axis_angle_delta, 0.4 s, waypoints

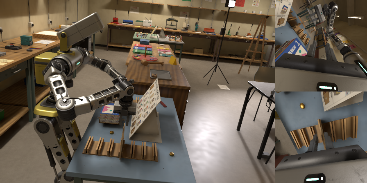R 441 -291 153, 0 17 -99, 100 1 0, 22. L 359 19 214, -5 -100 1, -58 4 81, 30. Base. Camera 512 -1387 742, -1 94 -35, 99 5 10

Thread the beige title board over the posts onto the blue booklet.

right position: 0.0 0.0 -4.4; rotation: 0.29 0.78 0.56 0.1
base: 0.0 0.0 0.0
